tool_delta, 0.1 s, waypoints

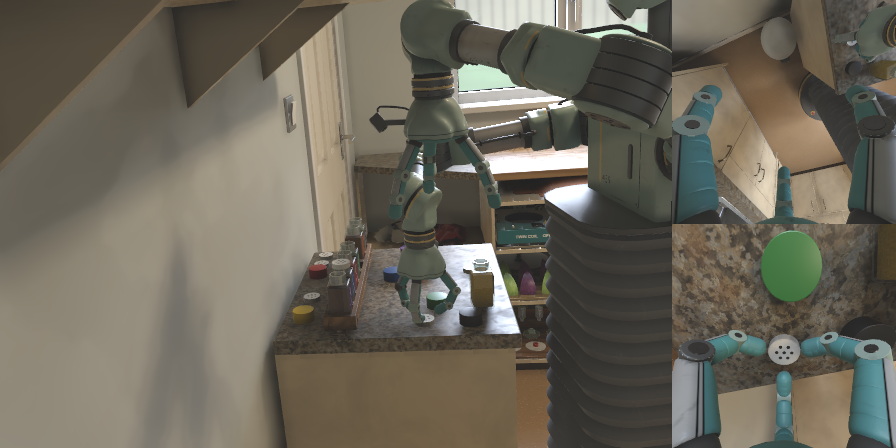R 123 553 1187, 0 100 0, 61 0 -79, 42, tips 0 -30 132, 24 14 131, -25 14 131. L 130 251 944, 0 100 0, -5 0 100, 142, tips 0 82 147, 71 -41 147, -71 -41 147. Base. Camera 568, -3 28 96, 100 10 0

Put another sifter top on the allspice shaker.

R500500515499500501502t500501500i502501502m498501502 L500500500500500500500 B501500500
